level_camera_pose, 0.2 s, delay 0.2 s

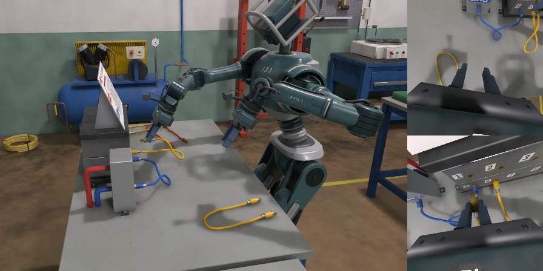R -202 522 1319, -50 86 -11, -21 0 98, 16. L 76 450 1114, -51 86 2, 2 -1 100, 36. Base. Camera 1517, 0 36 93, 100 -1 0
R449631580450586489479500598016 L519612529449586502502499600036 B500500500

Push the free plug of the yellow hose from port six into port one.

R448631579449585488478501598008
